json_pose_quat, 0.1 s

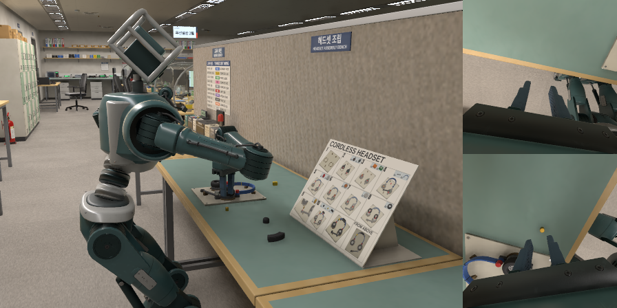R 322 -74 69, 0 0 -100, -85 -53 0, 29. L 201 448 182, 0 0 -100, -1 -100 0, 37. Base. Camera -121 -1472 517, 30 93 -21, 95 -31 0
{"right": {"position": [0.322, -0.074, 0.069], "rotation": [0.001, -0.875, 0.484, -0.001], "gripper": 0.029}, "left": {"position": [0.201, 0.448, 0.182], "rotation": [0.001, 1.000, -0.003, 0.001], "gripper": 0.037}, "base": [0.000, 0.000, 0.000]}

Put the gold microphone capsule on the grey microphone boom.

{"right": {"position": [0.318, -0.082, 0.049], "rotation": [-0.004, -0.865, 0.501, 0.002]}, "left": {"position": [0.202, 0.449, 0.182]}}
